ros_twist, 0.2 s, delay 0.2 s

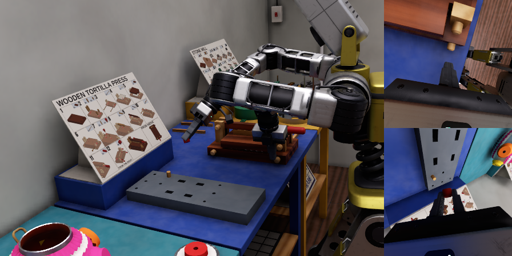R 544 54 176, 52 52 -67, -23 85 48, 20. L 284 -95 62, -4 -26 -97, -99 12 1, 0. Base. Camera 41 1215 643, 36 -87 -33, -93 -35 -9

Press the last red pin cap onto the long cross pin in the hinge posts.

right_twist: {linear: {x: -0.150, y: -0.220, z: 0.011}, angular: {x: 0.40, y: 0.75, z: -0.58}}
right_gripper: {position: 0.000}
left_twist: {linear: {x: -0.002, y: -0.004, z: -0.014}, angular: {x: 0.00, y: 0.00, z: 0.00}}
left_gripper: {position: 0.000}
cmd_vel: {linear: {x: 0.000, y: 0.000}, angular: {z: 0.00}}
